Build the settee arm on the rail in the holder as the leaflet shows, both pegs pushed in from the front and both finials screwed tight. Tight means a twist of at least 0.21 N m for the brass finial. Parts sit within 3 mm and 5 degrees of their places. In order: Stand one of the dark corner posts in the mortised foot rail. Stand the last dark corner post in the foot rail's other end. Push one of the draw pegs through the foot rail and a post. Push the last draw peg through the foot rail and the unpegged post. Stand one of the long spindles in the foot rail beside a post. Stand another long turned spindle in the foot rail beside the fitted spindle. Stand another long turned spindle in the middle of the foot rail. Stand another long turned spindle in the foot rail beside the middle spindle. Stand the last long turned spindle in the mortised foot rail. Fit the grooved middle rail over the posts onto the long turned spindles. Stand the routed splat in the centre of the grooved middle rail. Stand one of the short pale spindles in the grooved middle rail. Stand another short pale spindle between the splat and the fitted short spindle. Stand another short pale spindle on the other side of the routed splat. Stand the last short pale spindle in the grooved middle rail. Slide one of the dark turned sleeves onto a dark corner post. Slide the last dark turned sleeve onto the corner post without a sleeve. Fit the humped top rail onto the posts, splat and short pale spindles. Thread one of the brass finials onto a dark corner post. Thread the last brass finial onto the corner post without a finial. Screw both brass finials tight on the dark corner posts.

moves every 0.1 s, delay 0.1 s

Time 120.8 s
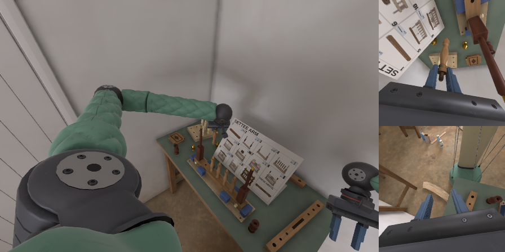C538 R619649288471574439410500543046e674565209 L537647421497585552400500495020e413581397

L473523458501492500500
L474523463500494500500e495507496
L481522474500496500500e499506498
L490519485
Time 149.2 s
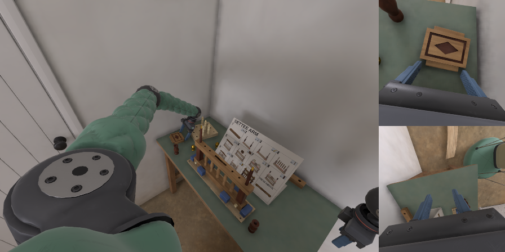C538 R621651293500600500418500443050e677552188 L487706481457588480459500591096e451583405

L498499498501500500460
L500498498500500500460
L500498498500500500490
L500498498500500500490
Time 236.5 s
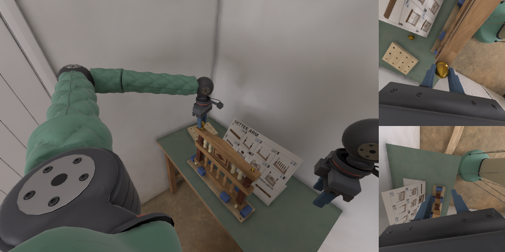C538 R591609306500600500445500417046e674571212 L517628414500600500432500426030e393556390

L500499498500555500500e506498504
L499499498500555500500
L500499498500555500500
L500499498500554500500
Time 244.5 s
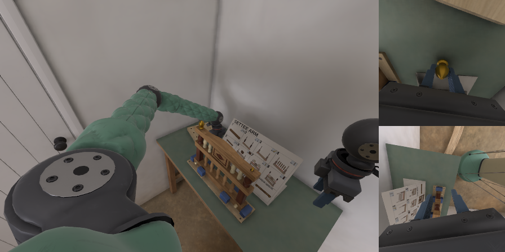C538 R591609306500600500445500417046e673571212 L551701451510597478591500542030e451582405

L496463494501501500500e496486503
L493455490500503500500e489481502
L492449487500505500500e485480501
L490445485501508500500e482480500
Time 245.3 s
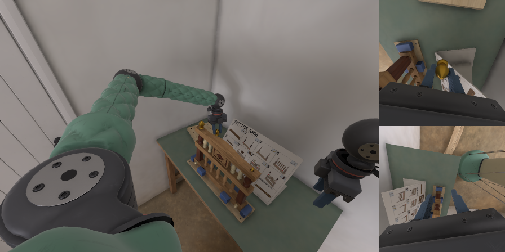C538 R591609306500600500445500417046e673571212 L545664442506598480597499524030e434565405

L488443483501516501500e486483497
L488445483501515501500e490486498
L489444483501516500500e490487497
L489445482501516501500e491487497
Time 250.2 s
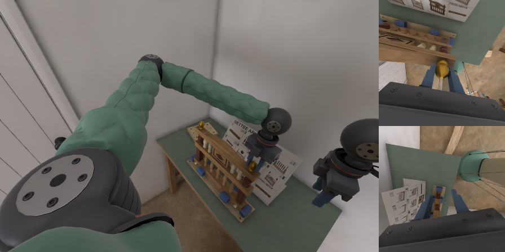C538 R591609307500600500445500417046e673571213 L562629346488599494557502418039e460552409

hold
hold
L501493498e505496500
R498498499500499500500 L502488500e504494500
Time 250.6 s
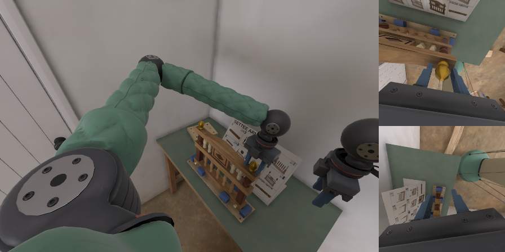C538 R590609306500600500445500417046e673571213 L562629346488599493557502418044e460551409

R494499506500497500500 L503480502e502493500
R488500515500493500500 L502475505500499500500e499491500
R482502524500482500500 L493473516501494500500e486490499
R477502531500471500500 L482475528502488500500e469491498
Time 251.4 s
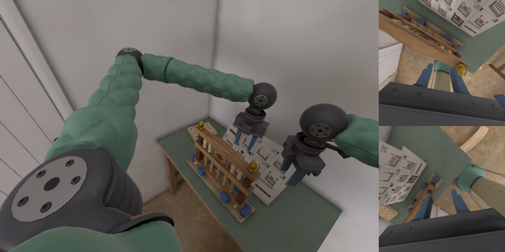C538 R577611325500600500500500400046e666570234 L552613363490599494581504442044e441545407

R477502530501464500500 L473487537505467499500e460502490
R477503531500465500500 L472490537504467499500e461505489
R477501532500468500500 L472492539504467499500
R478504529501473500500 L471497539503467499500
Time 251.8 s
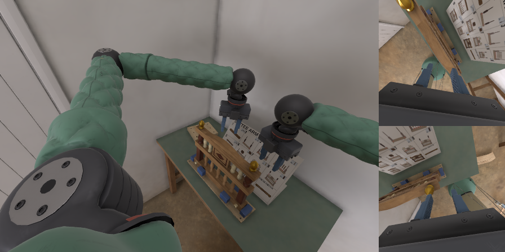C538 R568612339500600499549499413046e659570250 L541608380494600497599505487044e422545402

R486508518501482500500 L470501540503466499500
R494510507 L470502539503467499500
R500507499 L472503538503468499500
R501502497501500501500 L473505537503469498500e476506488
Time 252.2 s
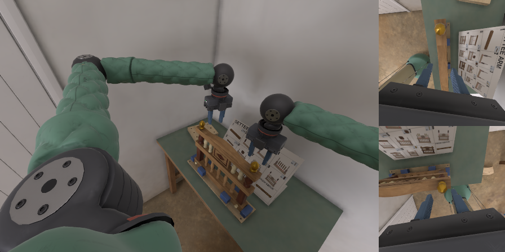C538 R563616345501600500566499425046e654570258 L529609396497600498594503535044e406549395

L472507538502473498500e478505488
R500498498500500500500 L473507534501480499500e482504490
R499499499 L482510523501489499500
L493511510501496500500
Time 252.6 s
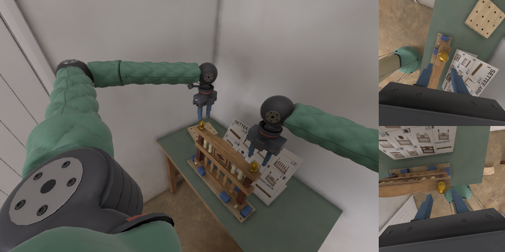C538 R564616346500600500567500425046e654571258 L517613413501600500575500566044e393552389

L499508500
hold
hold
hold
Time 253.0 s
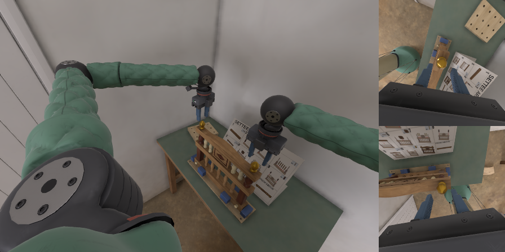C538 R564616345500600500566500425046e654571258 L517616414500600500575500566044e393552389

hold
hold
R500506499 L499506499
R501513498 L499513498
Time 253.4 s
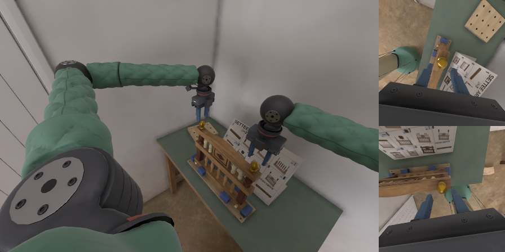C538 R564617346500600500566500425046e654572258 L517617414500600500575500566044e393552389

R501520498 L499520498
R501521498 L499523498
R500519498 L499520498
R500512498500497500493 L500512498500497500495
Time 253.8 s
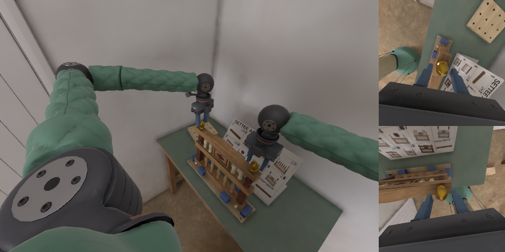C538 R564625345500600500566500425046e654576257 L516625414500600500575500566044e393554389

R500505498500481500500 L500504498501479499500
R500500498501464500500 L500500498501460499500
R500498499501455500500 L499498498500450500500
R500498498500452500500 L500498498500448500500e507499503
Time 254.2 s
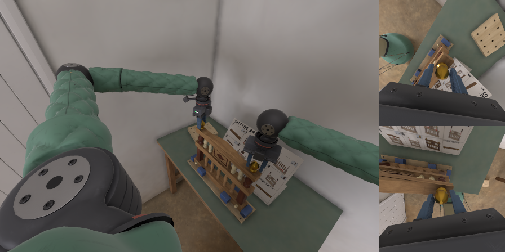C538 R564628345500600500588500452039e654577257 L516628413500600501545499589039e393555389

R500499498500452500500 L500498499500447500500
R500499499500457500461 L500498499500449500500
R500499499500472500500 L500499498500449500500
Re497502504 L500498498500449500500e506498503
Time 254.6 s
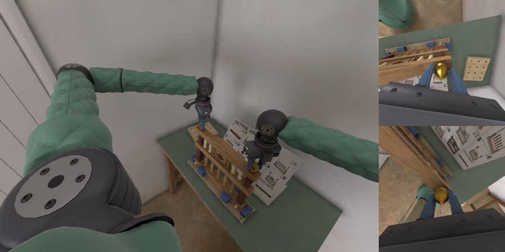C538 R564628345500600500599500515031e654573257 L516628414500600500470500595039e393555390

L500498498500449499500
L500497499500447499500
L499499498500448500500
L500498498500452500500
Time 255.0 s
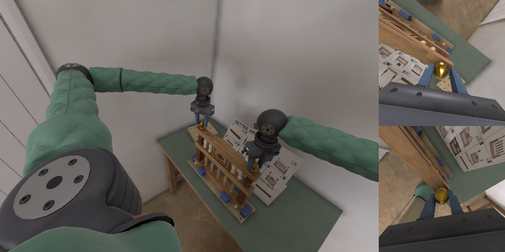C538 R564628345500600500598500518031e654573257 L516628414500600500413500549039e393555389

L500498498500470500500
L500498499500489500500
L500498499500498500500
L500498498500500500461
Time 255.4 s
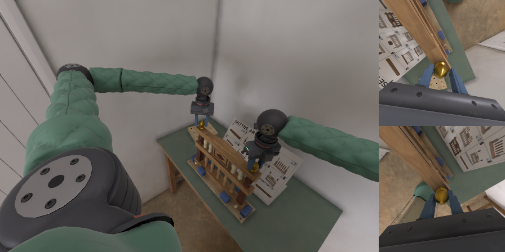C538 R564628345500600500598500518031e654573257 L516628414500600500401500514039e393555389

L500499498
hold
hold
hold
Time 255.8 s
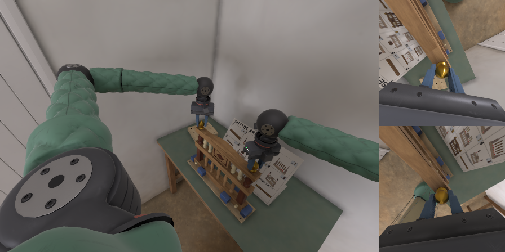C538 R564628345500600500598500518031e654573257 L517628414500600500401500514030e393555390

hold
R499499498500522500500e498502503 L499499498500518500500e506497504
R499499498500545500500 L499499498500536500500
R500499499500555500500 L500499498500545500500
R500499499500555500500 L500499499500545500500
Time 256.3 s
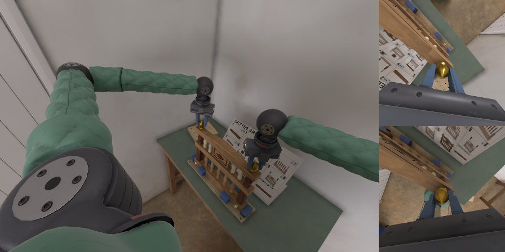C538 R564628345500600500597500477031e654573257 L516628414500600500411500546030e393554390

R500499498500556500500 L500499499500545500500
R500499498500557500500 L499499498500545500500
R500498498500556500500 L499498498500544500500e506499502
R500498498500556500500 L499498499500544500500
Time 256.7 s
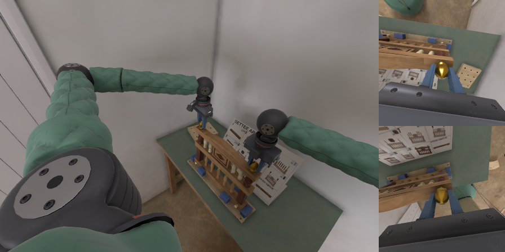C538 R564628346500600500541500409031e653580257 L517628413500600501465499594030e393555389

R501498497500557500500 L499498499500545500500
R501498497500557500500 L499498498500545501500
R501498497500557500500e495512502 L499498499500546501500e507498504
R501498497499557500500 L499498499499546501500
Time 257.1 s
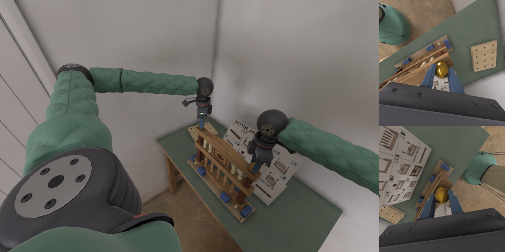C538 R564628345500600501460500408031e652586256 L517628413500600501530499595030e393555389

R501498497499556500500 L499498499499544501500
R500498496499557500500 L498498499500545501500
R500498496499556500500 L498498499500544501500
R500498497499557500500 L498498499500545501500
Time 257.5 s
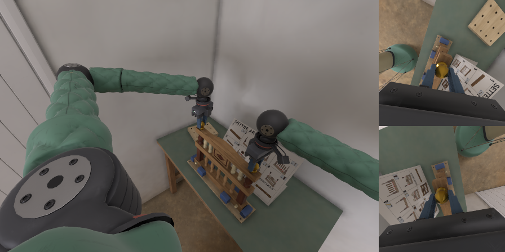C538 R564628345500600501409500458031e651591255 L517628413501600501577499564030e393555389

R500498497499555500500e494512503 L498498499500544501500e507497504
R500498497500556501500e492518502 L499498499500545501500
R500498497500557501500 L499498500500545501500
R500498497500557500500 L499498500500546501500
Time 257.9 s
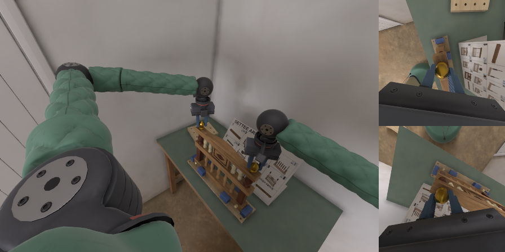C538 R564628346500600500411500546031e648600255 L517628413501600501600499497030e393554389

R500498497500557500500 L499498499500546501500
R500498497500556501500 L499498499500544501500
R500498498500555500500e488521501 L499498499501544501500
R500498498500555500500 L499498499501544501500
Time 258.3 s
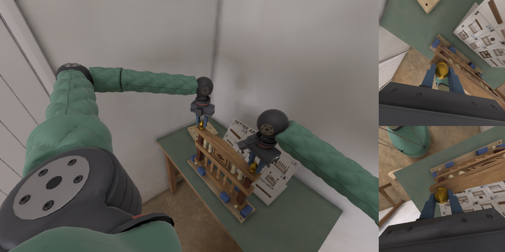C538 R564628345500600500465500594031e645607255 L517628413501600500582499443030e393554389

R499498498500556500500 L499498499501545501500
R499498498500553500510e485521503 L499498499501542501510
R499498498500533500509e494505504 L499498499501526501509
hold
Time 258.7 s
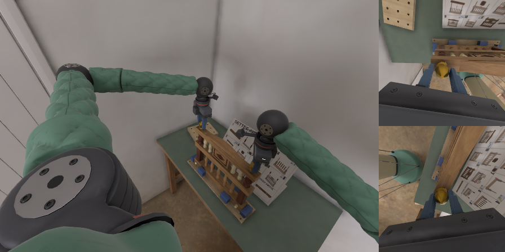C538 R564628345500600500539500592031e640617254 L516628414501600500534500406040e393555389

R500498498500502500500e502492504
Re500496503
hold
hold
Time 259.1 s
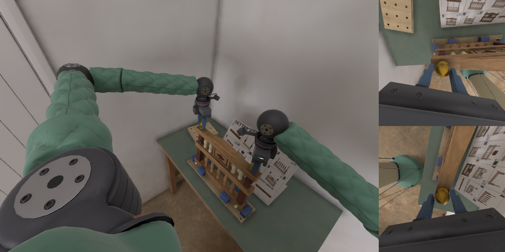C538 R564628345500600500543500590040e641615254 L517628414500600501531500405039e393555390

hold
R499499499500478500500 L499498498500479500500e506498503
R500499499500455500500 L500498498500457500500
R501498498500445500500 L500498498500447500500
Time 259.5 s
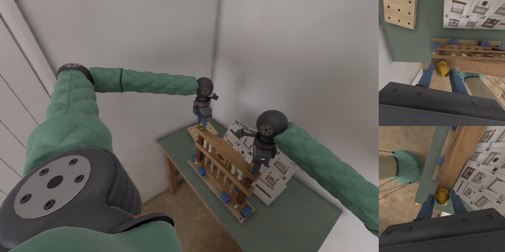C538 R564629345500600500523500597040e641615254 L516629414500600500550500413039e393555389

R500499498500445500500 L500499498500448500500
R500498498500444500500e504489504 L500498499500447500500e505499503
R500498498500445500500e508478505 L500498499500447500500
R499498498500445500500 L500497499500447500500
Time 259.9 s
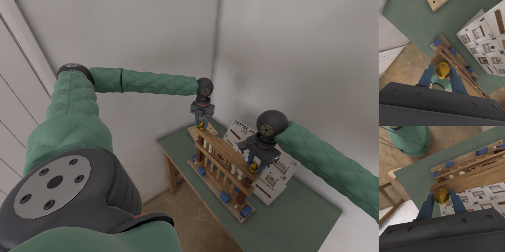C538 R564628345500600500446500584040e645606255 L517628414500600500596500472039e393554390

R500497499500446500500 L499498498500448500500
R499499498500444501500 L499499498500447500500
R500498498500444500500 L500498498501446500500e506499502
R500498499500445500500 L500498498501448500500
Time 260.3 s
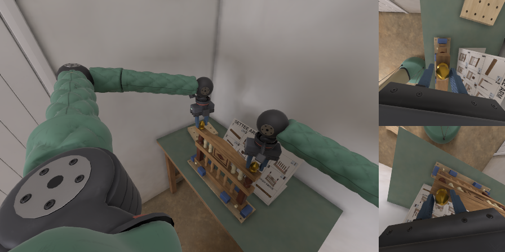C538 R564628345500600500400500509040e650594255 L516628414500600500583500555039e393555390

R500498499500445500500 L500498498500447500500
R500499498500445500500 L500499498500447500500
R500498498500446500500 L500498499500448500500e506498504
R500498498500444500500 L500498499500447499500
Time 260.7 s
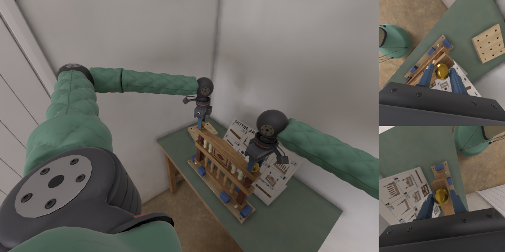C538 R564628345500600500418500443040e652589256 L516629413500600500531500595039e393555390

R500498498500444500500 L500498498500446499500
R499499498500446500500 L500499498500448500500
R500498499500445500500 L500498498500447500500
R500498499500444500500e499495505 L500497499500447500500e506498504
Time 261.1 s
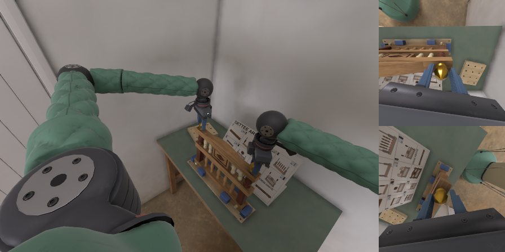C538 R564629345500600500495500400040e653583256 L517629414500600500447500585039e393556390

R500499498500445500500e501488504 L500498498500447500500
R500499498500444500500 L500497499500445500500
R501497499501445500500 L499497498500450500500
R499499498500445501500 L499499498500468500500
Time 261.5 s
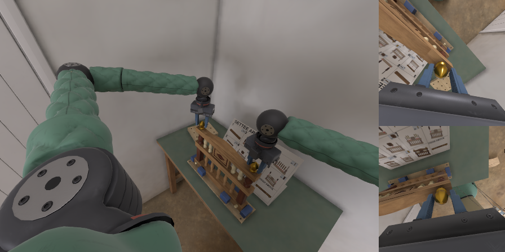C538 R564628345500600500569500428040e654576257 L516628414500600500403500525039e393554390

R500498498500445500500
R500499499500444500500
R500498499500448500500e499491504
R500498498500468500500
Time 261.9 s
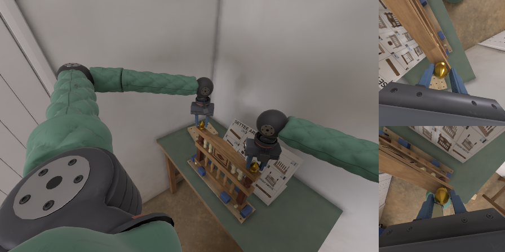C538 R564628345500600500599500489040e654574257 L516628414500600500401500515039e393554390

R500498498500487500500
hold
R499499498501500500460 L500498498500500500461
hold
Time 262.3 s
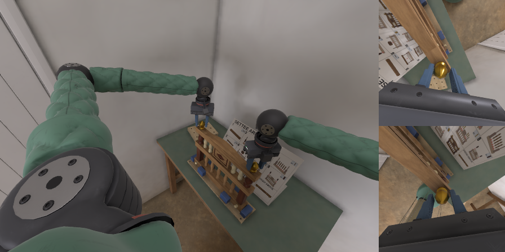C538 R564628345500600500600500509040e655571257 L516628414500600500401500515039e393554390

hold
R500499499
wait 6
L499498498
hold
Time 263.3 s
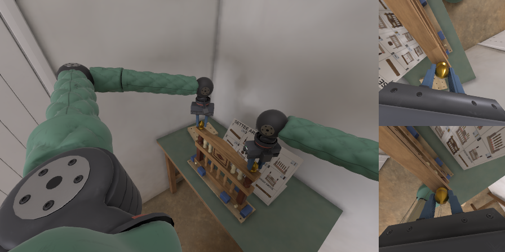C538 R564628345500600500600500509031e654571257 L516628414500600500401500515030e393554390

hold
hold
R500499498500523500500 L500498498500518500500
R500499498500545500500 L500498498500536500500
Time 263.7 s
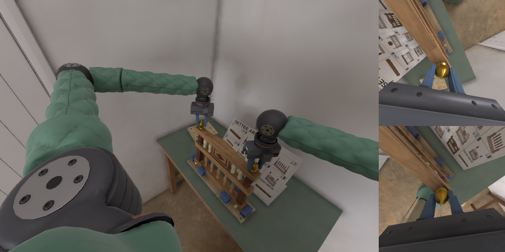C538 R564628345500600500600500497031e654572257 L516628414500600500403500524030e393555389

R500499498500555500500e497511502 L500498498500544500500
R500499498500555500500 L500498498500544500500
R500499498500556500500 L499498498500546500500e506499503
R500499498500555500500 L499498498500545500500
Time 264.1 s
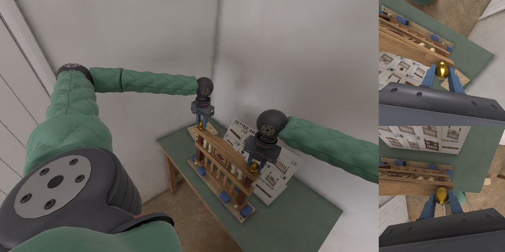C538 R564628345500600500574500433031e654575257 L516628413500600501431500572030e393555389

R500499498500556500500 L499498498500545500500
R501499498500555500500 L499498498499544500500
R501499498500555500500 L500498499499544501500
R501498497500555500500e496512502 L499498499499544501500e507497504
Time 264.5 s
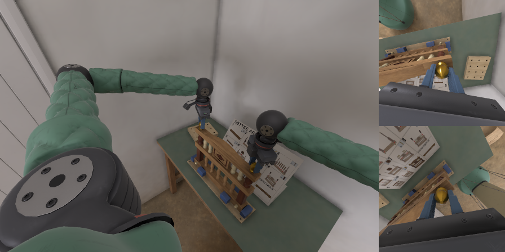C538 R564629346500600500503500400031e653581256 L516629413501600501489499599030e393555389

R501498497500556500500 L499498499499545501500
R501498497500556500500 L499498499500545501500
R501498497500555500500 L498498499500544501500
R500498497499556500500 L498498499500545501500
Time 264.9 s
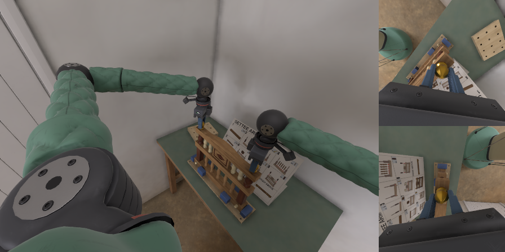C538 R564628345500600501430500429031e652586256 L517628413500600501552499585030e393554389

R500498497499555500500e494515502 L498498499500544501500
R500498497499555500500 L499498499500544501500
R500498497500556500500 L499498499500546501500
R500498497500555500500e494513502 L499498499500545501500e507497504
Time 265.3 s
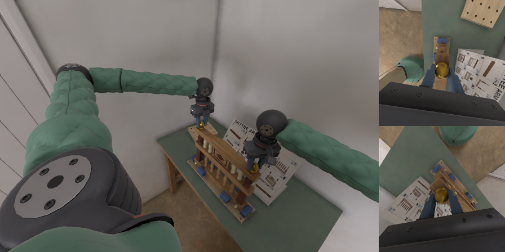C538 R564628346500600500400500501031e650592256 L517628413501600501593499537030e393555389

R500498497500556501500 L498498499500545501500
R500498497500555501500 L499498499500544501500
R500498497500556500500 L499498499500545501500
R500498498500555500500 L499498499500545501500
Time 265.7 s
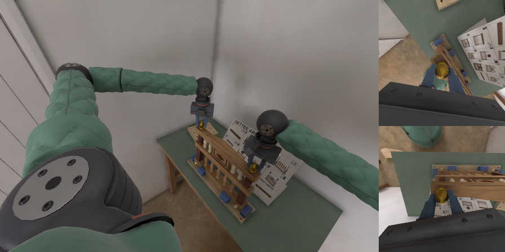C538 R564628345500600500440500580031e648601255 L517628413501600500593499464030e393554389

R500498498500555500500 L499498499501544501500
R499498498500555500500 L499498499501544501500
R499498498500555500500e490515503 L499497499501544501500e507497504
R499498498500552500510e486521503 L499498499501542501510
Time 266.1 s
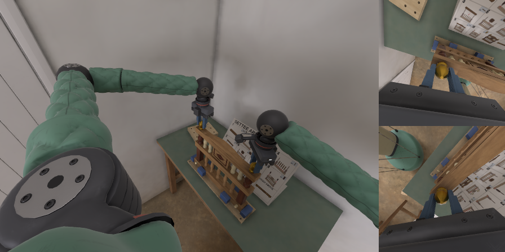C538 R564628345500600500506500600031e644609254 L516628413500600500559500420030e393555389

R500498498500534500509e490513503 L500498499501527500509
Re498499503 L500498498500511500500
R500498499500502500500
hold
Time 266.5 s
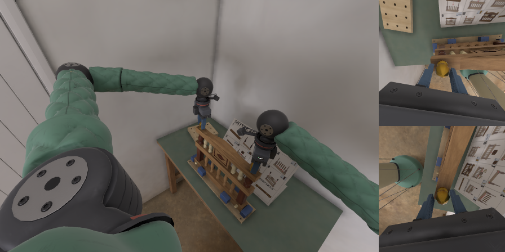C538 R564628345500600500545500589040e643612254 L517629413500600500530500405039e393554390

L500498499
hold
hold
hold
R500499498500477500500 L500498498501478500500
